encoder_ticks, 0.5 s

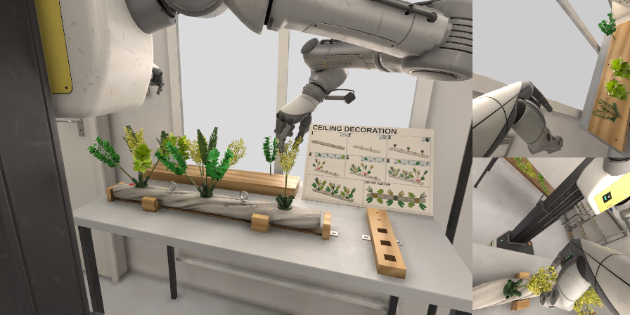R joints 10 77 -14 117 116 -86 -106, 419 -392 210, 19 18 -97, -69 73 0, 26, tips 13 18 134, 17 75 135, 7 47 72, -11 45 64. L joints 70 47 -60 89 57 -63 11, 801 179 344, 19 25 -95, -75 67 2, 34, tips 13 -16 134, 16 -85 135, 7 -47 81, -11 -43 71. Torso joints 890. Base. Camera -355 -355 397, 95 14 -27, 14 -99 0
2163,2919,1888,3382,3366,1065,840,26,13,18,134,17,75,135,7,47,72,-11,45,64,2844,2584,1360,3066,2698,1335,2176,34,13,-16,134,16,-85,135,7,-47,81,-11,-43,71,890,0,0,2048

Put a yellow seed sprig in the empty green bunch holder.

2161,2918,1887,3383,3362,1067,839,11,11,26,133,17,68,134,7,48,70,-11,46,63,2844,2584,1360,3065,2698,1335,2176,34,13,-16,134,16,-85,135,7,-47,80,-11,-43,71,890,0,0,2048
